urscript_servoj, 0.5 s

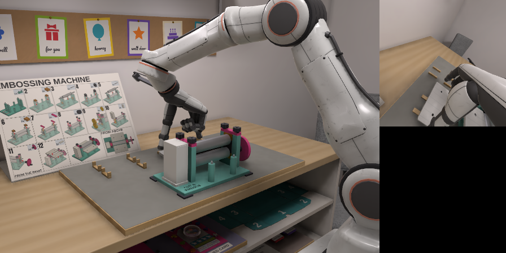R joints -10 27 85 -66 87 88, 695 -29 70, 9 -1 -100, 5 -100 2, 100, tips 21 -16 175, 21 148 176, 9 62 106, -14 57 93, -30 55 85. Torso joints 419. Base. Camera -160 634 415, 75 -61 -27, -63 -78 2
servoj([-0.1786, 0.4778, 1.4806, -1.1459, 1.5179, 1.5322])
rq_move(68)
set_thumb([0.021, -0.016, 0.175])
set_index([0.021, 0.148, 0.176])
set_middle([0.009, 0.062, 0.106])
set_ring([-0.014, 0.057, 0.093])
set_little([-0.030, 0.055, 0.085])
set_torso([0.419])
set_base([0.000, 0.000, 0.0000])

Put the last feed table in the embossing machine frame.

servoj([-0.1783, 0.4743, 1.5050, -1.1390, 1.4753, 1.5702])
rq_move(67)
